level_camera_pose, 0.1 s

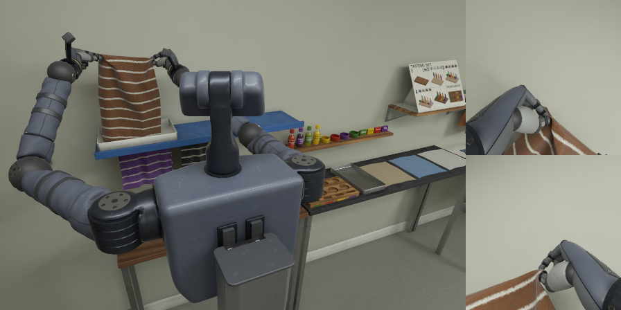R -319 173 1177, -90 13 43, 31 -52 80, 0, tips 16 40 123, 17 54 124, 6 45 63, -10 43 56, -22 42 51. L -493 146 1084, 49 15 86, 81 31 -51, 0, tips 14 -40 125, 17 -51 126, 6 -45 63, -11 -43 56, -22 -42 51. Base. Camera 1816, 0 45 89, 100 1 0
R420543544410513543531448580000t500500500i500500500m500500500r500500500l500500500 L377537521549515586581531449000t500500500i500500500m500500500r500500500l500500500 B500500500

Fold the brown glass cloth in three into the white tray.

Rt500505498i501495498l501499501 L377536521548514586581531450000t502490497i502510496m500500501
